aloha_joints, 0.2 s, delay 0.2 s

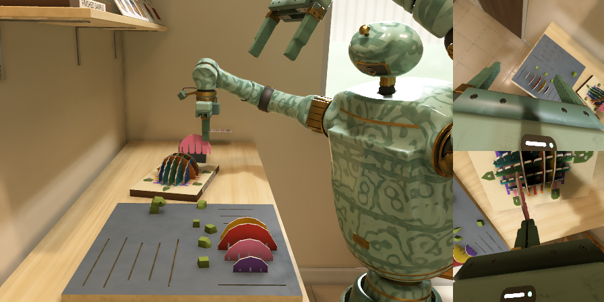R joints 119 92 -82 109 -138 142 -4, 397 -497 178, 1 2 -100, -55 -84 -2, 2. L joints 154 22 -87 80 150 -129 106, 522 107 473, 53 0 -85, 0 -100 0, 110. Torso joints 198. Base. Camera 916 751 490, -42 -87 -26, -90 43 2
[2.694, 0.389, -1.510, 1.392, 2.625, -2.248, 1.846, 1.00, 2.074, 1.604, -1.438, 1.895, -2.406, 2.473, -0.069, 0.02, 0.198, 0.000, 0.000, 0.000]

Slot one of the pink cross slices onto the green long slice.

[2.694, 0.388, -1.511, 1.391, 2.625, -2.248, 1.846, 1.00, 2.017, 1.601, -1.371, 1.576, -2.591, 2.549, -0.419, 0.00, 0.198, 0.000, 0.000, 0.000]
